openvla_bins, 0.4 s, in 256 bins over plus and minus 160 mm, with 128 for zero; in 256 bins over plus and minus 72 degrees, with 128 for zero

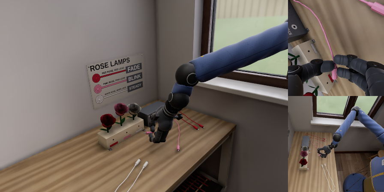R 40 179 910, -35 64 69, 19 77 -61, 0, tips 0 -14 158, 15 4 159, -15 12 161. Base. Camera 583, -6 -93 -37

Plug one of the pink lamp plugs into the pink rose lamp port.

99 135 133 91 169 163 0 128 128 128 128 128 128 128 128 128 128 128 128
